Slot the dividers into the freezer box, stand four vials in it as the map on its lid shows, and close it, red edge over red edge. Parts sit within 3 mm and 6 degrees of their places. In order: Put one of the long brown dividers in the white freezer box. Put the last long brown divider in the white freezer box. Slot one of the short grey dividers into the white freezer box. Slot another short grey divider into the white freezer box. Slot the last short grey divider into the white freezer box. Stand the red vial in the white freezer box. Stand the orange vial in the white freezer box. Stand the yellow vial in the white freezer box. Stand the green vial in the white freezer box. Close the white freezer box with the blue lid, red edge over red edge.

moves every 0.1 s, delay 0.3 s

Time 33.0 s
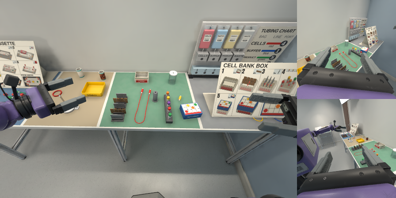C548 R577573307404510525525499597094e625590212 L438580335572516567566513426094e367582221

hold
B504500505
B513500518
B526501536
R498501505 L498502504 B538502552
L497503505 B547503562
R497501505 L497502503 B551503567
B551503567
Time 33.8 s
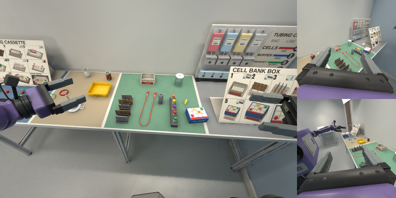C548 R576573307404510525525498597094e624591214 L437580336572516567566513426094e366582222

B546503561
B538502551
B526501534
B513500516
R502499495 L502498497
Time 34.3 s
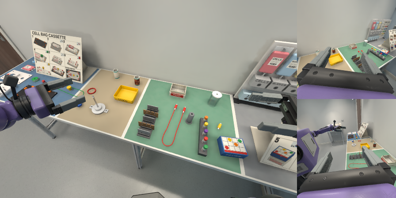C549 R576574307404510525525499597094e625590212 L437580335572516567566513426094e367583220

L503498496
hold
R500500501
hold
L500500501
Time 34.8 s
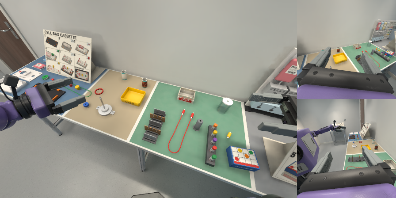C548 R576573307404510525525498597094e624590213 L437580336572516567566513426094e367582222

hold
hold
hold
hold
hold
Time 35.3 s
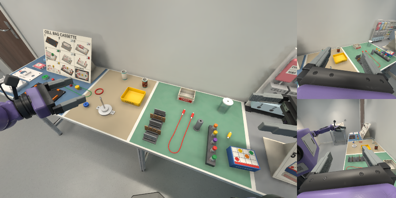C548 R577573307404510525525498597094e625590213 L438580335572516567566513426094e367582221

R498499501501500500500
R496498503503499500500
R491497507506497500500e506495509
R487495511509496500500e508493514
R481494515512495500500e510492519
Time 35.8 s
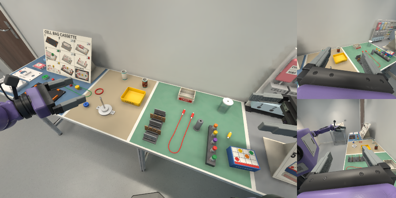C548 R576573307404510525525498597094e625590213 L438580335572516567566513426094e367582221

R476492518516495501500e511491524
R471490522518495501500e513488529
R467487527520496503500e514484534
R463481535521499506500e513484542
R462474545520504510500e512482545
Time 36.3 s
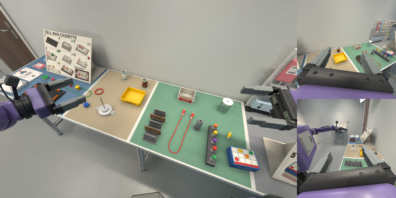C548 R569571313402506520519481596094e629587221 L438580335572516567566513426094e367582221

R464468555516510513500e509481549
R467467564512516514500e506480551
R470470571507520513500e503482552
R472478576503524511500e500483552
R472490579499526507500
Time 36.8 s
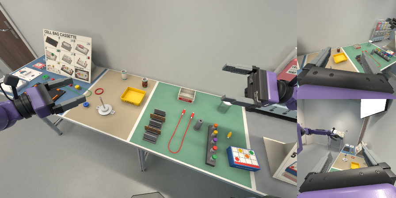C548 R554560331404488524527460588094e633580239 L438580335572516567566513426094e367582221

R470505579495528501500
R467522576491528495500
R464538569487526489500
R462553559483524483500
R462565547479520479500e478496552
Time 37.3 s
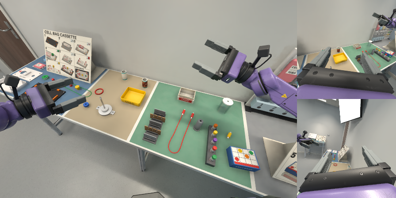C548 R542557362418481554557463573094e632573261 L438580335572516567566513426094e367582221

R465572534476516476500e476497548
R468576520472512475500e475498544
R472578505470508474500e474499540
R474577491468505475500e474500536
R476572478467501476500e474502533
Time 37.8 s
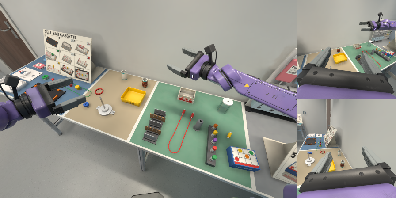C548 R529578380433513573566465566094e625571278 L438580335572516567566513426094e367582221

R477566468468497477500e474501530
R478558460469494478500e477503526
R480550456471491480500e478503523
R482541454473490483500e478505521
R485533455476490486500e481503517
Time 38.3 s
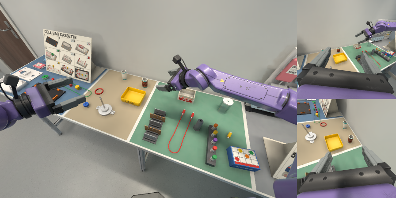C548 R518609373450566556557476579094e614571294 L438580335572516567566513426094e367582221

R488525458479490488500e482503515
R490518464483491490500e485501512
R493513471486493493500e487502510
R495508479490495495500e492501506
hold
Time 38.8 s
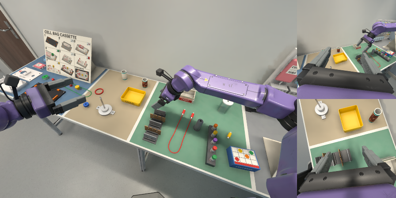C548 R511623356461589525542494591094e606572301 L438580335572516567566513426094e367582221

R499502494
hold
hold
hold
R501505500500499500460
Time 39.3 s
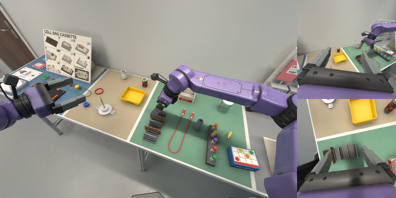C548 R510624351464592515538500593094e604572303 L438580335572516567566513426094e367582221

R502509499500498500460
R504514499499498500460
R504516498499498500466
R503519499
R501523499
R501526500
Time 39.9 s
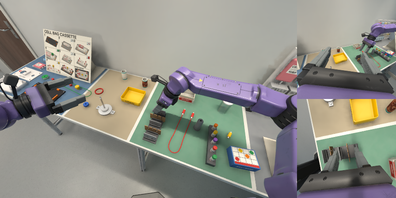C548 R511627350464592514536500593034e605574302 L438580335572516567566513426094e367582221

R500528500
R500527500
R500527499
R500524499
R500520499
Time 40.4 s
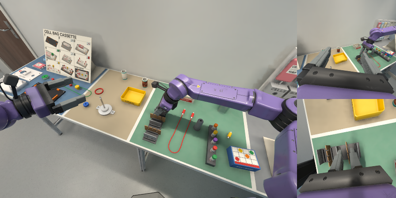C548 R511637350464592513535501594024e604577302 L438580335572516567566513426094e367582221

R500513500
hold
hold
R500500500500500500476
hold
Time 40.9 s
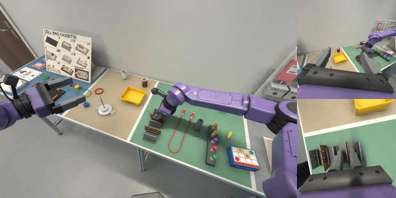C548 R511645350463592513535501594024e604580303 L438580335572516567566513426094e367582221

R500500500
hold
hold
hold
R500489499
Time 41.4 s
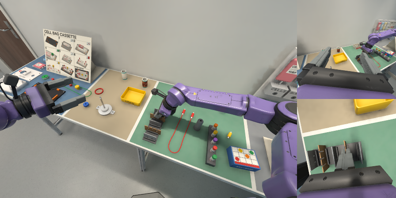C548 R511645350464592513535501594002e604580303 L438580335572516567566513426094e367582221

R501477500500500500500
R506457505
R514444513500500498500
R529443527e507477495
R542450539499500497500e506480495
R553463550498500497500e503485497
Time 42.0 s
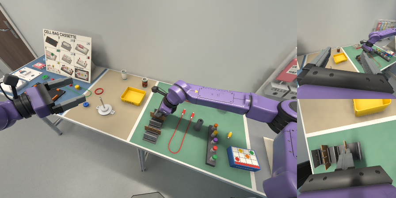C548 R512637351464592514536500593001e605576302 L438580335572516567566513426094e367582221

R558475555498500496500e499488500
R561486558499500496500e495492503
R562495559499500496500e490496507
R563504559499500496500
R562511558499500496500
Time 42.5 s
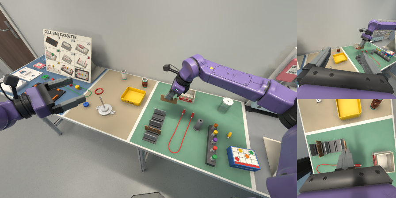C548 R530621368467594512535501594001e606569301 L438580335572516567566513426094e367582221

R556520553500500496500
R547525544
R533527530501500497500
R520524518
R509518508500500498500
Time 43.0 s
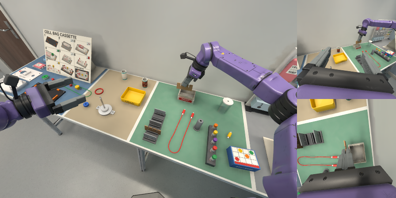C548 R554624390471595509535501594001e597570307 L438580335572516567566513426094e367582221

hold
hold
hold
hold
hold
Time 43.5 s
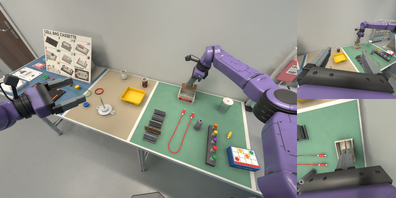C548 R560631396473596510535500594001e593573309 L438580335572516567566513426094e367582221

R500501500
R500504501
R500506501500501500500
R499507501
R499507501
R499507500
R500508500
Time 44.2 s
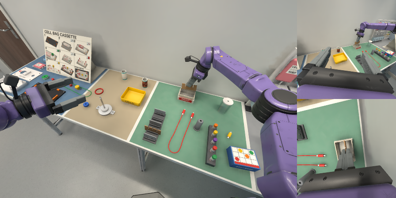C548 R560632397474596510535500594001e592574310 L438580335572516567566513426094e367582221

R500507500501500501500
R499506500501500502500
R499505500502500504500
R500505500502500506500
R501505500503500507500
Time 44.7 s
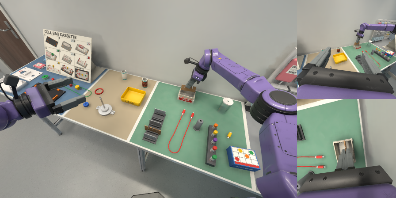C548 R560635397473596510536500593001e593575309 L438580335572516567566513426094e367582221

R502506500502500506500
R502506500502500505500
R501506499502500504500
R501507499
R500508499
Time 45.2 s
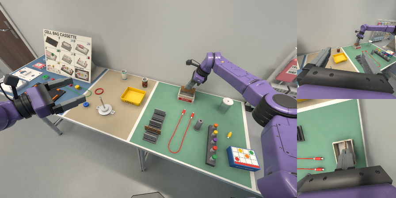C548 R560637397466593513536500593001e595578308 L438580335572516567566513426094e367582221

R500508500
R500508500
R500508500
R500508500
R500507500
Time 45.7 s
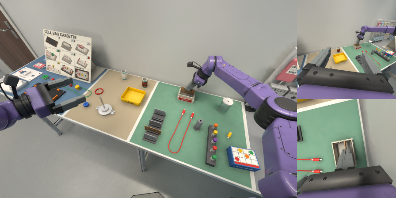C548 R561640397464592514536500593001e597579307 L438580335572516567566513426094e367582221

R500507500
R500507500
R500508500
R500508500
R500506500
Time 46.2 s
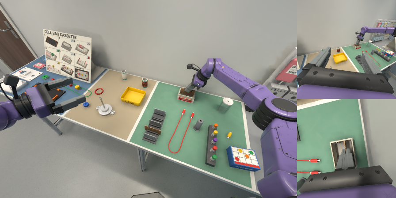C548 R561644397464592514536500593001e596581307 L438580335572516567566513426094e367582221

R501504500
hold
hold
R501501500499500500514
R501501500499500500509
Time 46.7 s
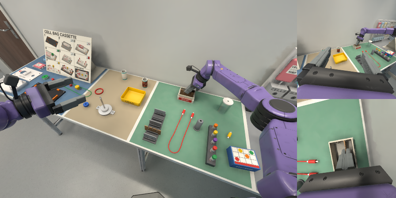C548 R561646397464592514536500593001e596582308 L438580335572516567566513426094e367582221

hold
hold
R499497499
R499488499
R498476497
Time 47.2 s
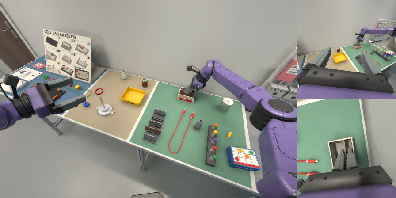C548 R561646397464592513536500593010e595582308 L438580335572516567566513426094e367582221

R490462488
R479455476
R465458459
R455467447500500500513
R448478439
